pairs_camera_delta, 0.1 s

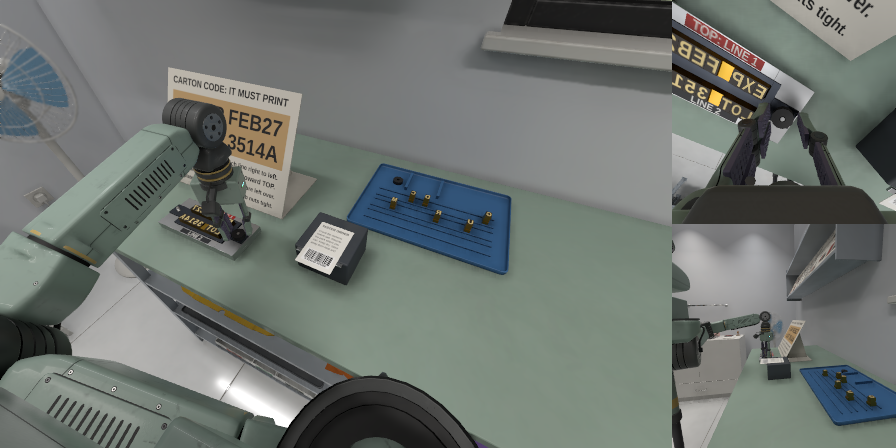R -223 9 605, 0 69 73, 100 -6 5, 35. Base. Head 21 46. Camera 1319, 0 -69 -73

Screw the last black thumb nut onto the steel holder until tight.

position x=+2 y=-22 z=-22 rotation rx=+0.0 ry=-1.0 rz=-1.1 | base forward=+0 left=+0 turn_left=+0.0
